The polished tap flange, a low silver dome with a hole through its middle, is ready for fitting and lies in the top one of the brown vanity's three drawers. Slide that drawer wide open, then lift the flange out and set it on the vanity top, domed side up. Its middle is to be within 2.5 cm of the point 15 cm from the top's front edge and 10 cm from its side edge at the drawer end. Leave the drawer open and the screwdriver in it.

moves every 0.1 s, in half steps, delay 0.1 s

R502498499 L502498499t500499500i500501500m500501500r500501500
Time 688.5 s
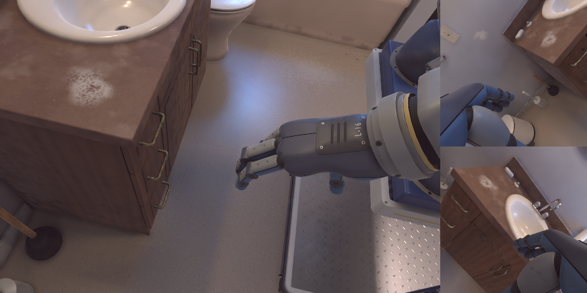C558 R559589406500600500403500523081t513490603i518589604m503590605r489590602e650500381 L525578289500600500597500477081t513510603i518411604m503411605r489410602e613498317

L500504507499508503500t500489501i500512501m500512500r500512500
L498516516496520505500t500488501i500514501r500512500
L493528526492534510500t500486500i500513500m500512500r500511500
L491538534490546514500t500488500i500511500m500512500r500512500
L490544543488554515500t500494500i500503500m500503500r500508500
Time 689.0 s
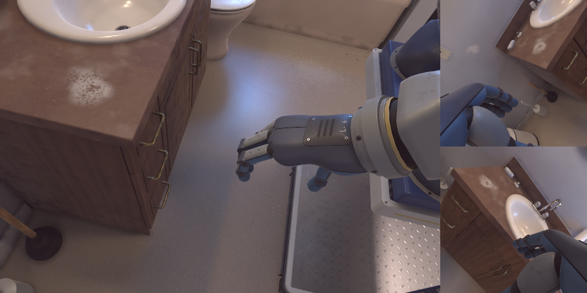C558 R559589406500600500403500523081t513490603i518589604m503590605r489590602e650500381 L523583293495600497591503460058t513496604i518427605m503424605r490423602e611498316

L488550548488560518500t501478498i500512499m500507499r500506500
L485552550486564519500t500493500i500504500m500502500r500503500
L485556550483564518500t501478495i500513498m500509499
L483556551482564516500t499508500i500496500m500501500
L483558551480564518500
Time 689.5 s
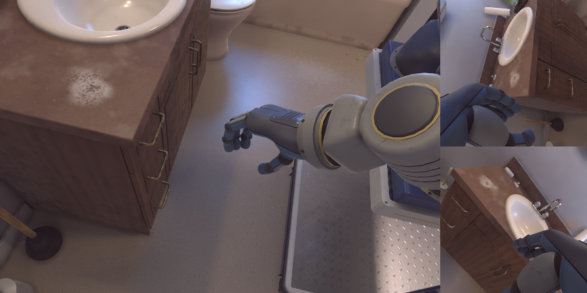C558 R559589406500600500403500523081t513490603i518589604m503590605r489590602e650500381 L518597306476597492555506417026t513475603i518440604m503434605r490432602e598500314

L481560551480562518500i500493501
L479560552478562517500t500506501
L482550545481552515500
L490534533488536510500
L493524522490524507500e479510490
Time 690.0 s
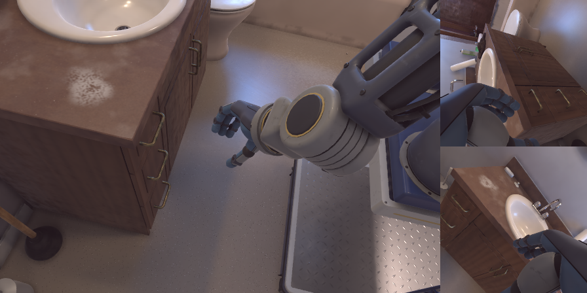C558 R559589406500600500403500523081t513490603i518589604m503590605r489590602e650500381 L512612319458591493505494400044t512489604i518432605m503432605r490432602e581505313

L493522519490522507500e485510467
L493522519490520507500e488512446
L491522520490522507500e488516441
L486538533485536510500e470530439
L478554547477550515500e447544448
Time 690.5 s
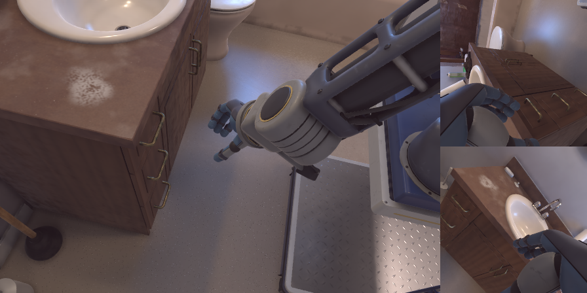C558 R559589406500600500403500523081t513490603i518589604m503590605r489590602e650500381 L510619325452587493484484403044t512489605i518432605m503432605r490432602e577508304

L472564556472556519500e433550470
L472568559470558520500e425552499
R503500501 L471570562467556519500e424550526
L470570560467556519500e427548550
L468572561465554520500e433546573
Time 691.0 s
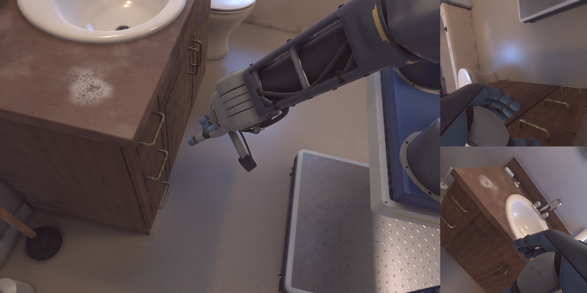C558 R559589406500600500403500523081t513490603i518589604m503590605r489590602e650500381 L501637340436577500445454431044t512489605i518432605m503432605r490432602e559521299

L467572560464552521500e440546594
L467572560465552523500e449546612
L468570557465550523500e460548622
L470564553466544522500e474548625
L474558548470538520500
